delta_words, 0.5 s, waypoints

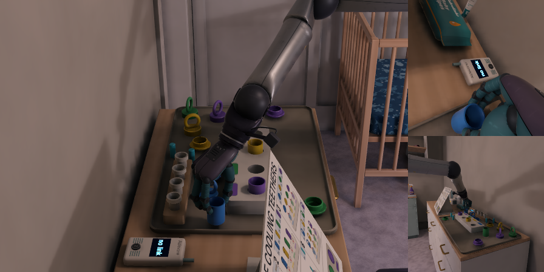R -3 772 1087, -1 100 0, -82 -1 -57, 32, tips 15 21 124, 24 68 126, 6 68 125, -9 40 61, -20 39 55. Base. Camera 839, -2 48 87, 100 4 0

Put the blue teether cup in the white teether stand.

R right 25 up 67 away 75 cw 6 close 15t502522494i498486496m500492497r500500497l500501498 B500500500
